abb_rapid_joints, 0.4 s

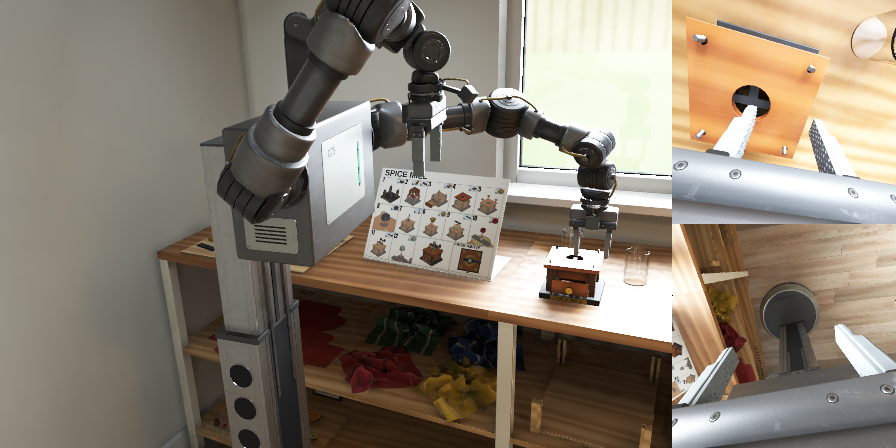R joints 142 7 -89 118 -66 47 -148, 318 -19 468, 0 0 -100, 0 -100 0, 110. L joints 94 37 -123 57 -66 19 19, 618 469 120, 0 0 -100, 100 -5 0, 60. Torso joints 828. Base. Camera 630 -1157 755, -39 86 -33, 92 39 -6
T_ROB_R: MoveAbsJ [141.6,7.2,-89.2,118.5,-65.9,47.3,-147.6], vmax, fine, tool0;
T_ROB_R: g_MoveTo 110.0;
T_ROB_L: MoveAbsJ [94.5,37.5,-122.8,56.6,-65.8,18.9,19.2], vmax, fine, tool0;
T_ROB_L: g_MoveTo 60.4;
Set_torso [828.1];
Set_base [0.0,0.0,0.0];

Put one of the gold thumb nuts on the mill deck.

T_ROB_R: MoveAbsJ [141.8,7.3,-89.3,118.1,-66.1,47.7,-148.1], vmax, fine, tool0;
T_ROB_L: MoveAbsJ [101.0,49.2,-115.1,91.8,-73.1,6.3,53.3], vmax, fine, tool0;
Set_torso [825.4];
Set_base [0.1,0.0,0.0];
